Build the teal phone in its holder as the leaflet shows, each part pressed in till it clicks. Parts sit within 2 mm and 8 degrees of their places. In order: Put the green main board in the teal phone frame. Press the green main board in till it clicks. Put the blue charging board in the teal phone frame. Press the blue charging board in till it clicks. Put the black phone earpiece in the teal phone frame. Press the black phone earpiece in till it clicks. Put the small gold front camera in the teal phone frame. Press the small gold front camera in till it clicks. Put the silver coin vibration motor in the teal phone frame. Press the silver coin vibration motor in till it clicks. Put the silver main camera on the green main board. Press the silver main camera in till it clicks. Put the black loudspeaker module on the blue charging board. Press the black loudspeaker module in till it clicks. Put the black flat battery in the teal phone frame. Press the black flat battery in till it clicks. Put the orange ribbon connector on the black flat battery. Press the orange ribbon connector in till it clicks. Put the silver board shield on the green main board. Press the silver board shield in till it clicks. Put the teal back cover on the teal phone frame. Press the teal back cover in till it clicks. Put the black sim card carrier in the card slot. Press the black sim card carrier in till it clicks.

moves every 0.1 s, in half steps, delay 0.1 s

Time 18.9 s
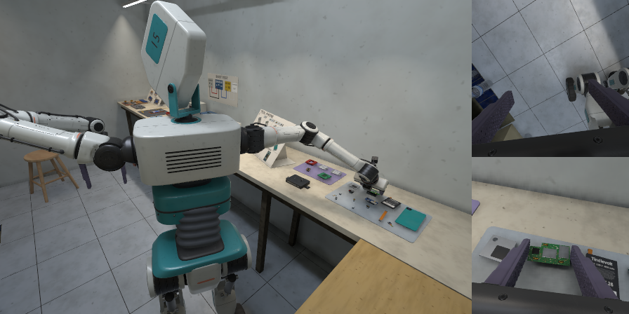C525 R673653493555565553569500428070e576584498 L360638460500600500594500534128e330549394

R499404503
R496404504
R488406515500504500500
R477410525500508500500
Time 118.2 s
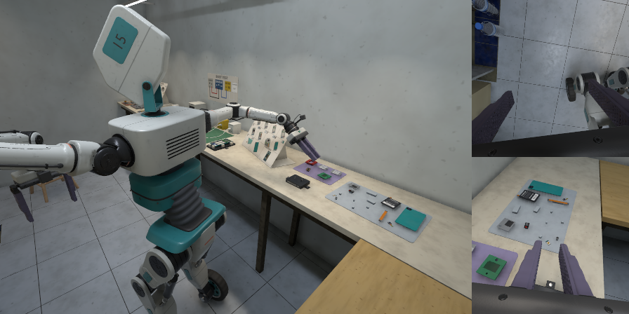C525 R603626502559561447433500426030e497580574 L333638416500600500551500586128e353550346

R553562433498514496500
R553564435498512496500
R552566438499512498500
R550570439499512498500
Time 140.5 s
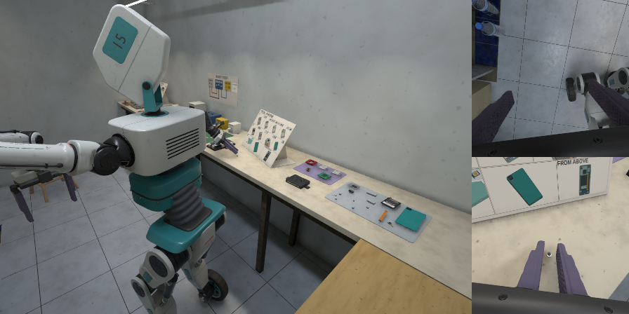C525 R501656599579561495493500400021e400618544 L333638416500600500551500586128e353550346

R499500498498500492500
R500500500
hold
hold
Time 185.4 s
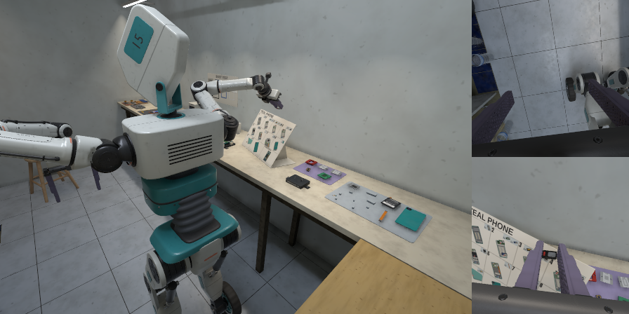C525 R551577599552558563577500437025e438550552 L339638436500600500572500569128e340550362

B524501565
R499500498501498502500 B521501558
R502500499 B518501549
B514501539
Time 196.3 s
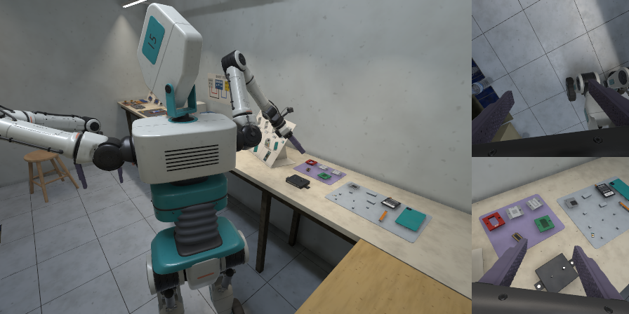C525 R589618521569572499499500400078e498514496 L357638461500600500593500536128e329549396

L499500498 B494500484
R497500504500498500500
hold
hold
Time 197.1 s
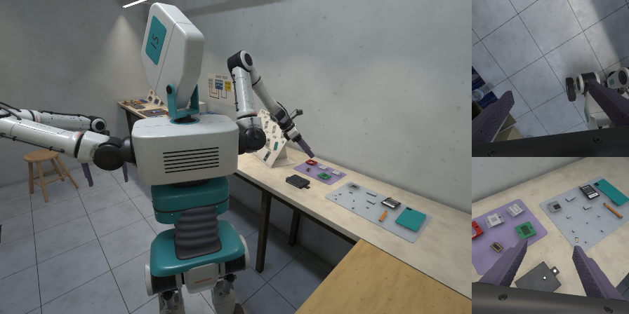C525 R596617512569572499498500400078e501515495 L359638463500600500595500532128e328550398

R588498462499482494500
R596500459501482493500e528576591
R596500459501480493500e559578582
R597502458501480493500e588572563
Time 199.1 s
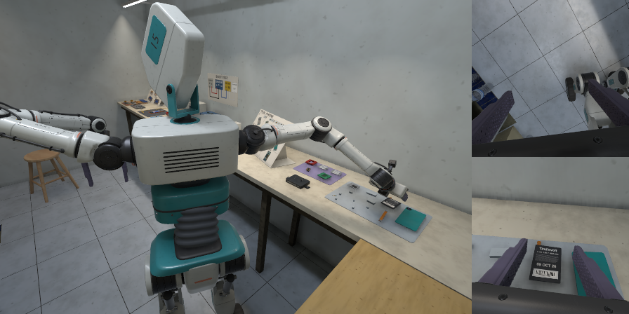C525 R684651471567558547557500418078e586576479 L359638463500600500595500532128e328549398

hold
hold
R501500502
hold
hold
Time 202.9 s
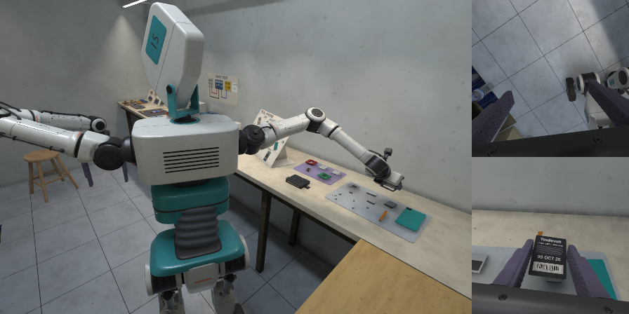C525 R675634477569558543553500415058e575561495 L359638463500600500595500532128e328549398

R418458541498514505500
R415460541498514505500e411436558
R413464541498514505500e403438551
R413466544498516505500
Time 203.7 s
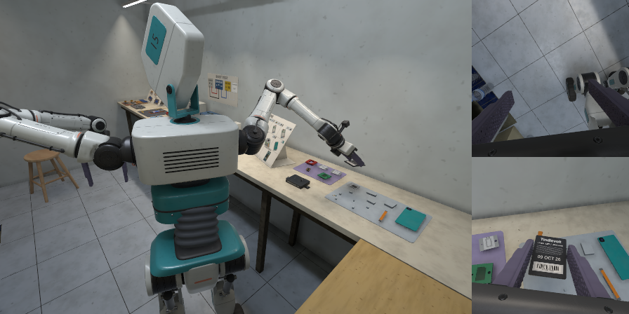C525 R637617496573563524531500405058e529539517 L359638463500600500595500532128e328549398

R409482546498516505500
R408486544499516507500
R405490543499516507500e395442443
R405494543499518507500e425420413
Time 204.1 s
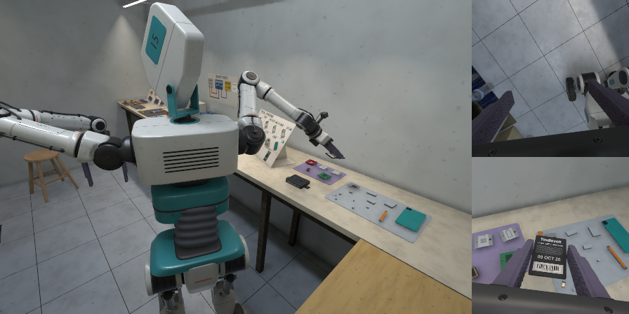C525 R617613506573566515519500402058e501530511 L359638463500600500595500532128e328549398

R408496544498518505500e475398385
R414496543500514504497e522402379
R432498534500510504500e533436414
R454498525500508504500e522470455
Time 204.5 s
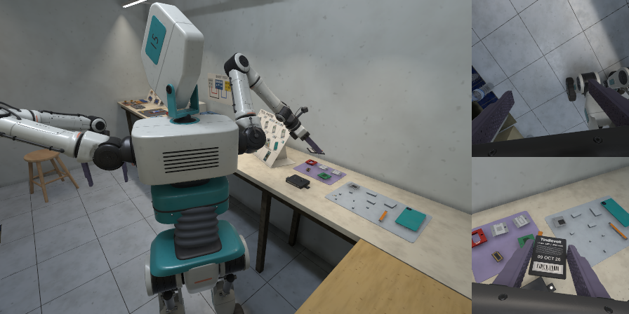C525 R597612515573568505507500400058e499512490 L359638463500600500595500532128e328549398

R476502514e513488482
hold
hold
hold
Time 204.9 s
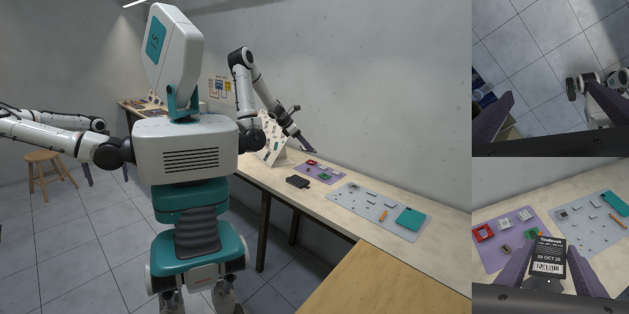C525 R593612517572569503504500400058e501510488 L359638463500600500595500532128e328549398

hold
hold
B501500503
B504500511
B508500523
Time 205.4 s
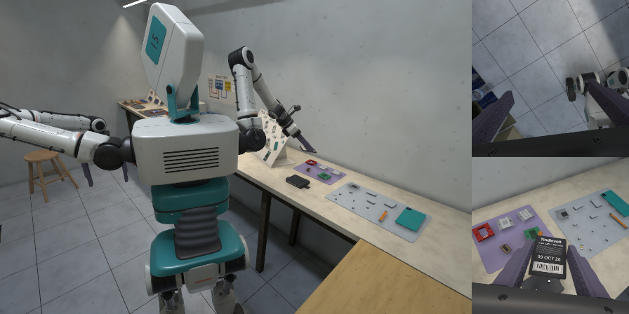C525 R592612519572570504505500400058e500510489 L359638463500600500594500533128e328549397

R497500504 B512500534
B516501545
L499500498 B520501554
R496498502 B522501561
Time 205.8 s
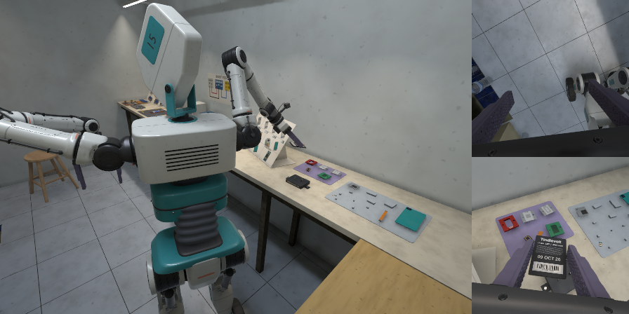C525 R577612539571570512517500401058e488510500 L353638456500600500590500544128e330550385

B524502567
B526502572
B526502574
B526502575
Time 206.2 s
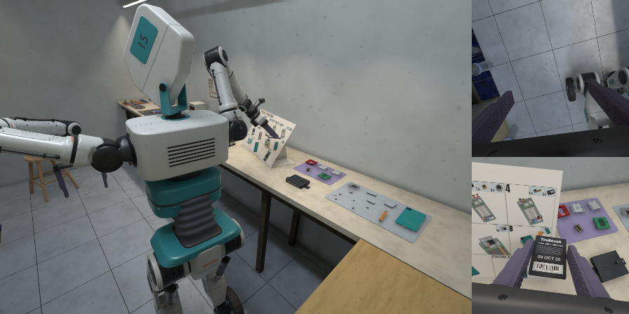C525 R544612572566570527538500407058e465510514 L343638442500600500579500562128e337550368

B526502573
R500500500500498500500 L499500498 B525501570
B523501565
B520501558
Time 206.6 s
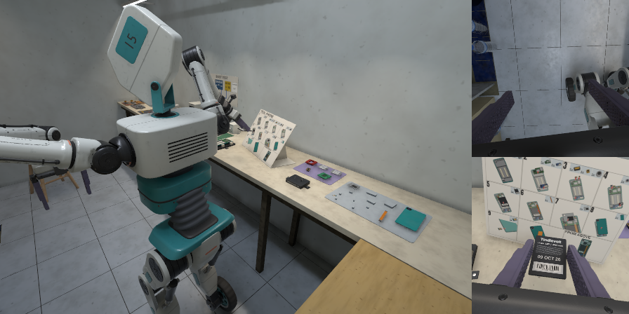C525 R503612598559570541558500418058e440510524 L336638426500600500563500578128e347550352

B517501549
R502498499 B514501539
B511500529
R502500499 L501500502 B506500518
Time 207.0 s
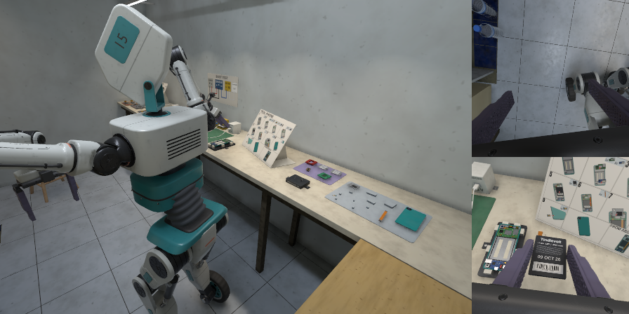C525 R475612609552570549569500428058e424510526 L334638415500600500551500586128e354550345

hold
R504500498
L500500500
hold
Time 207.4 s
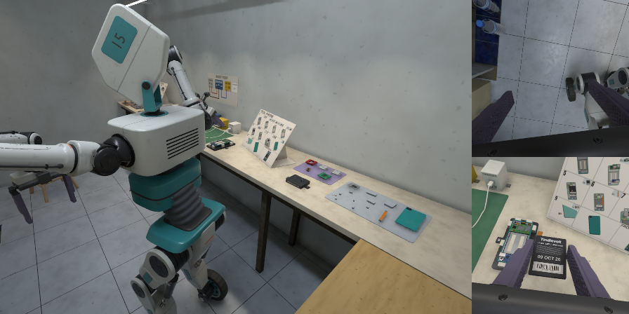C525 R472612610551570551570500429058e423510526 L334638414500600500549500587128e354549344

R500500500500502500500
hold
hold
R497508517502500499500
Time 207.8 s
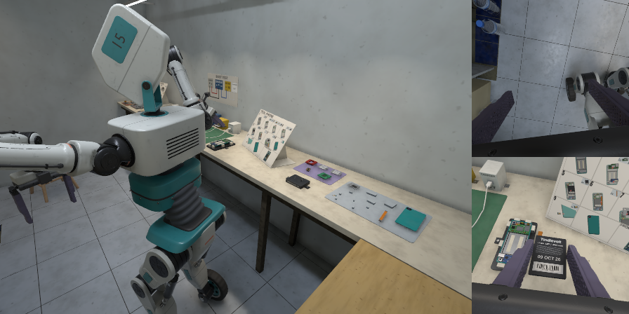C525 R472612610551570550570500428058e423510526 L334638414500600500549500587128e354549344

R493518539504502496500
R490532564507504492500
R487544581511504490500
R486554583511502490500
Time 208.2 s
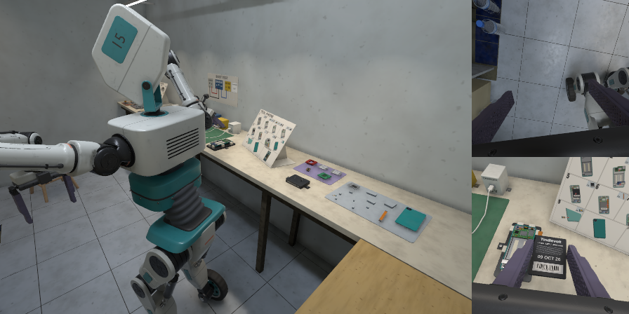C525 R470618620555565552568500427058e412522539 L334638414500600500549500587128e354550344

R486562579510502488500
R489574562507502492500
R492582542506500495500
R497568521
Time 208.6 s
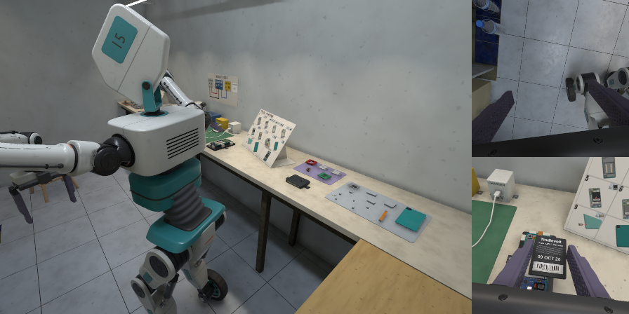C525 R468633636561558554566499425058e402544552 L334638414500600500549500587128e354550344

R498548505
R497522499
R497506499
hold
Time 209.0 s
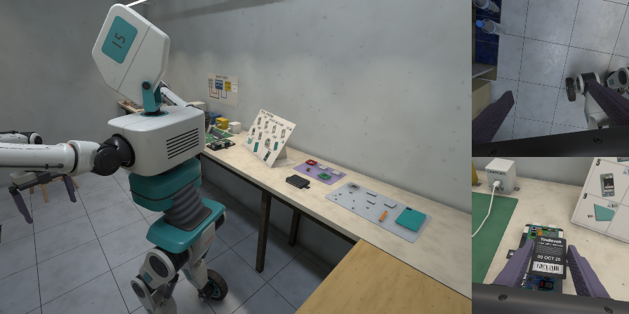C525 R467642637561557555567500426058e399551553 L334638414500600500549500587128e354549344

hold
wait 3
R502498499
hold
hold
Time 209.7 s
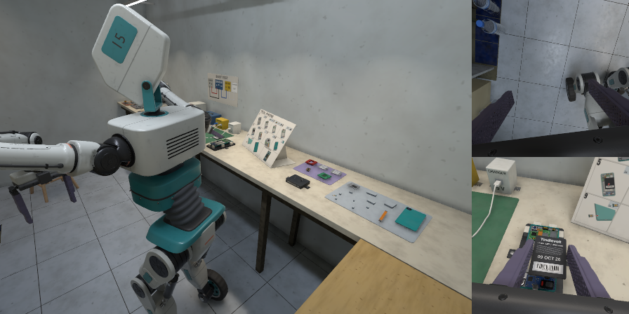C525 R468642637561557555567500426058e399551553 L334638414500600500549500587128e354549344

hold
R503516514
R507532528
R509538531e511538530
R506536530e508536525
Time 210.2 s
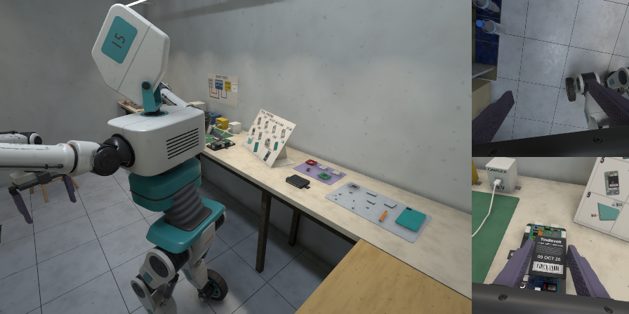C525 R469646641561557555567500426058e400557558 L334638414500600500549500587128e354550344

R503526519
R501518506
R499514498
R499514498
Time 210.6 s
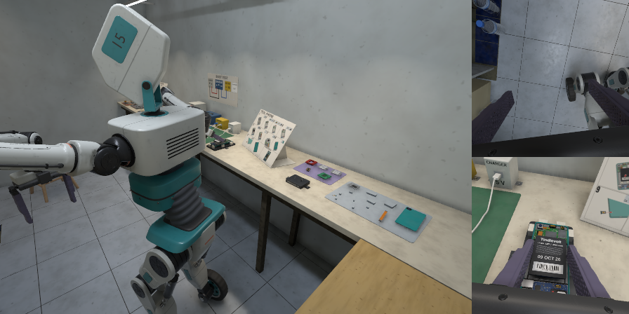C525 R469652644561557555567500426058e401562560 L334638414500600500549500587128e354549344

R498510501
R498508501
hold
R502502499500500500506
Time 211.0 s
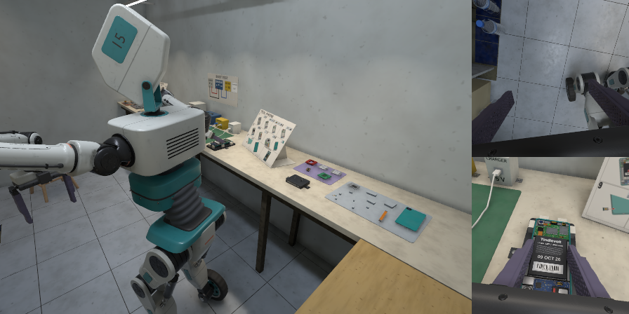C525 R469654644561557555567500426058e401563561 L334638414500600500549500587128e354549344

hold
hold
hold
hold
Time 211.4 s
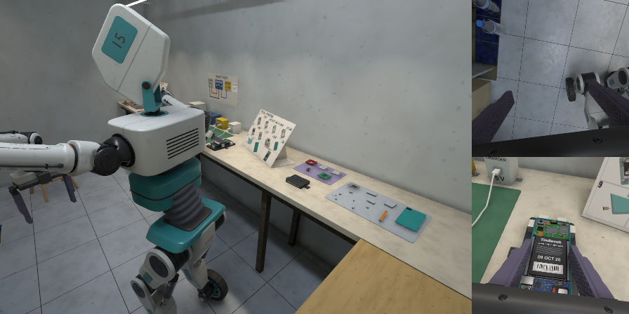C525 R469654644561557555567500426064e400564561 L334638414500600500549500587128e354549344

hold
R500494500
R500488500500500500463
hold
hold
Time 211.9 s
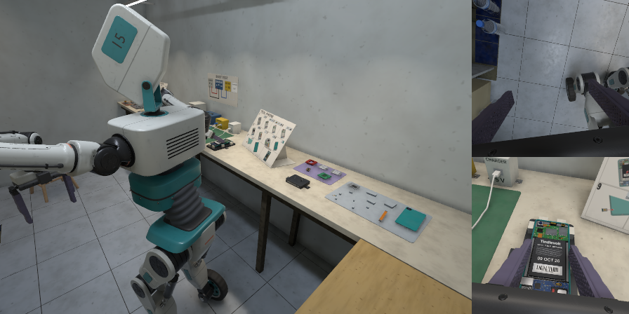C525 R469652644561557555567500426064e401562560 L334638414500600500549500587128e354549344

hold
hold
hold
R500500500500500500494
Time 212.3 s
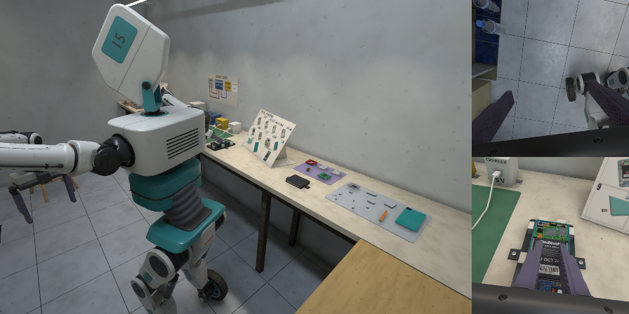C525 R469652644561557555567500426027e401562560 L334638414500600500549500587128e354549344

hold
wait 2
R500502500
R500504500
R498506501
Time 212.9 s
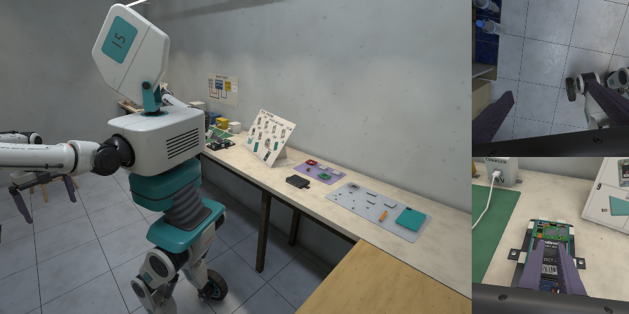C525 R469653644561557555567500426021e401562560 L334638414500600500549500587128e354549344

R498508501
R499512498
R498516496
R496520497
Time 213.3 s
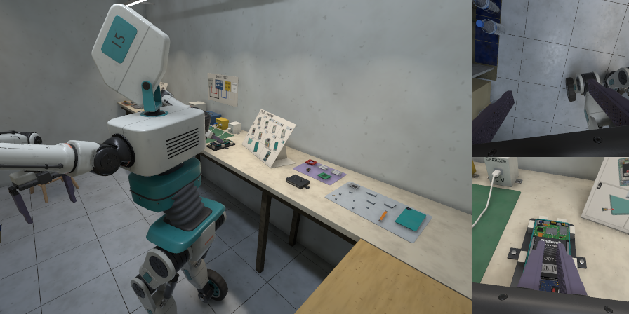C525 R469654644562556555567500426021e400564560 L334638413500600500549500587128e354549344

R497524499
R497528499
hold
hold
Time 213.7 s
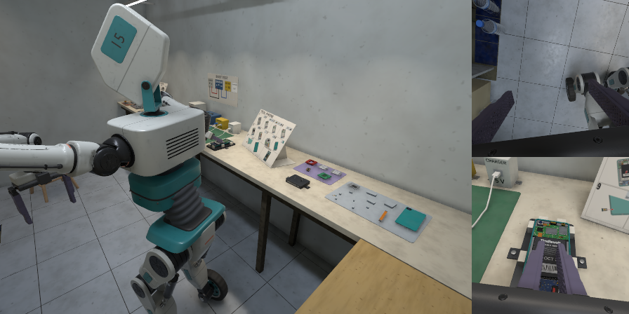C525 R469654644562555556567500426021e399566560 L334638413500600500549500587128e354549344

R499508498
R500484500496500504510
R504444503497500504500
R507410501
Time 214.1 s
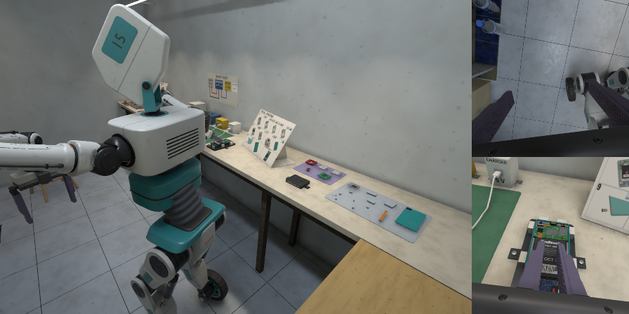C525 R469648644561557555567500426021e401558560 L334638414500600500549500587128e354550344

R528412497499498503500
R555428497498496501500
R575446498496494502500
R585456495496492502500
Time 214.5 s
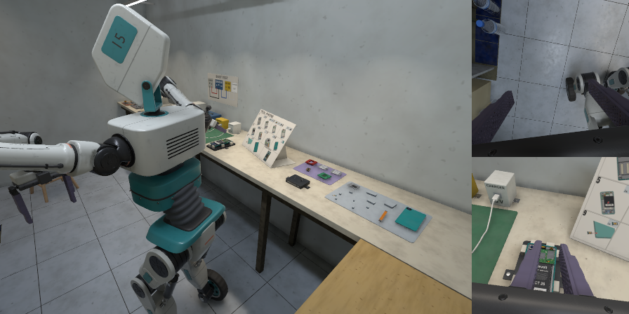C525 R480632644558559556569500428031e407545558 L334638414500600500549500587128e354549344

R588462492499492503500e482544509
R586462488499492503500
R586462479496490502500
R584466467496488502500e521530532
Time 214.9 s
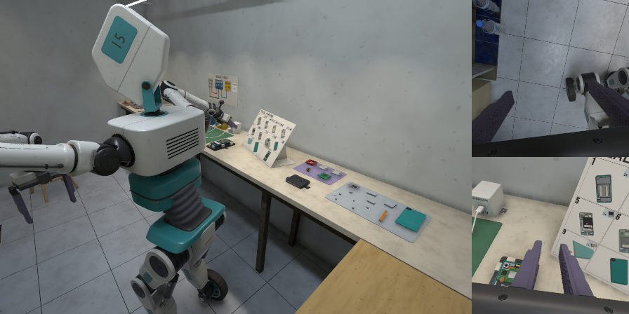C525 R500623640553561559574500433031e406554562 L334638414500600500549500587128e354549344

R577468457498488501500e531512531
R572470448496488502500
R571474442497488504500
R570476438497488504500
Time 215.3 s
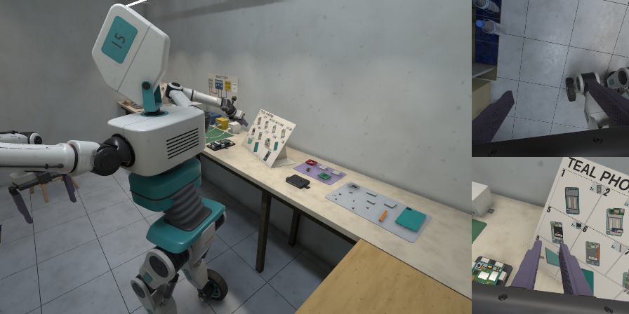C525 R517617629546564562580500440031e415554570 L334638414500600500549500587128e354549344

R563478434495488503500e569480530
R557482426495486503500e570476527
R544488418496488502500e567482522
R531494410496488502500
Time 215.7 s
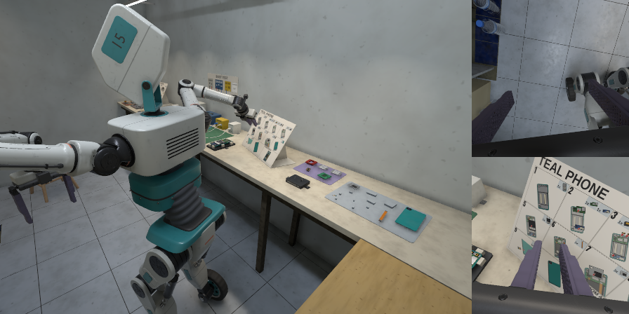C525 R529613612538567564586500449031e430550576 L334638414500600500549500587128e354549344

R518498406495488503500
R509504406495490503500
R504504428496492502500
R503504453
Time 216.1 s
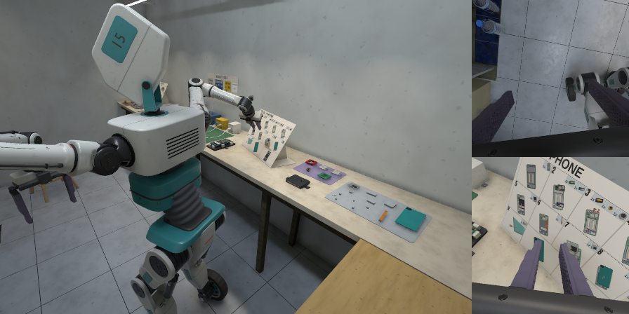C525 R531612593532569565590500456031e443549579 L334638414500600500549500587128e354549344

R502504477
hold
hold
hold
hold
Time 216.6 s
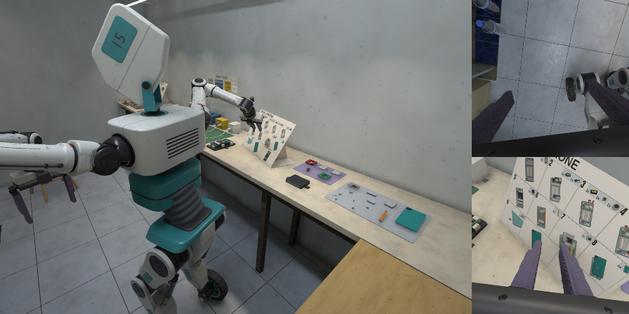C525 R531613590532569565590500456031e445549579 L334638414500600500549500587128e354549344

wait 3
B499500497
B496500489
B492500477
R504502498 B488500466
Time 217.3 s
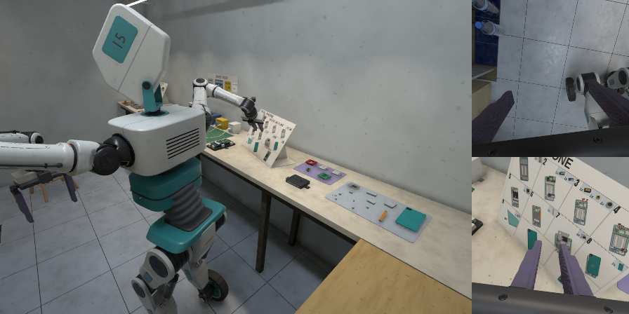C525 R538613585534569563588500453031e451549578 L334638417500600500552500585128e352549347

L501500502 B484501455
R504500498 B481501446
B478501438
B476501432
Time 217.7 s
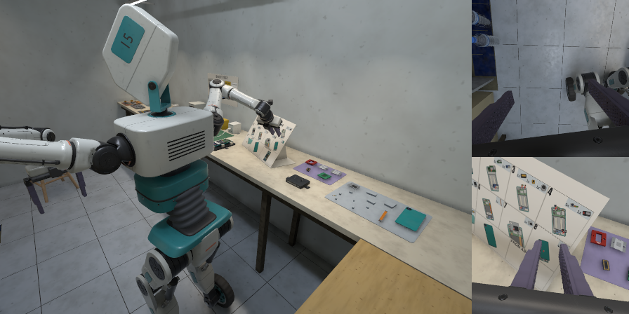C525 R566613562544569557579500439031e479550569 L337638429500600500566500576128e343549358

B475502428
B474502425
L498500501 B474502425
R502500499 B475502427
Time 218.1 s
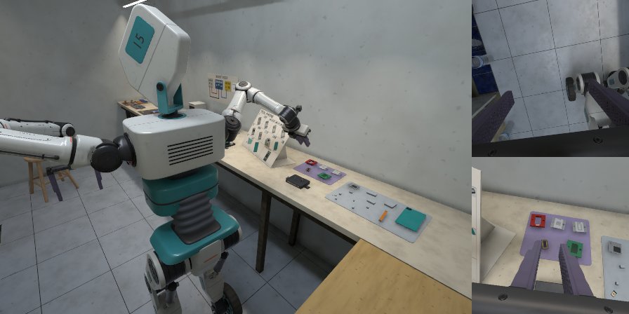C525 R598613522556569546563500423031e515550549 L344638446500600500581500558128e334549375

B476502430
B478501435
B480501442
R498500501 B483501450
